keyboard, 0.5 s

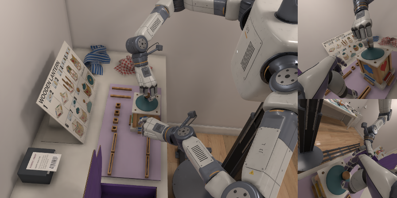R 62 790 786, -1 100 0, 48 0 -88, 33, tips 15 23 125, 24 70 125, 7 71 126, -10 40 66, -21 39 59. L 74 837 627, -16 89 42, 86 34 -38, 56, tips 15 2 124, 15 -95 125, 7 -43 74, -10 -40 66, -22 -39 59. Base. Camera 997, 6 72 69, 100 -8 0

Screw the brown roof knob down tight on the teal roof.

R> q57 L> x1
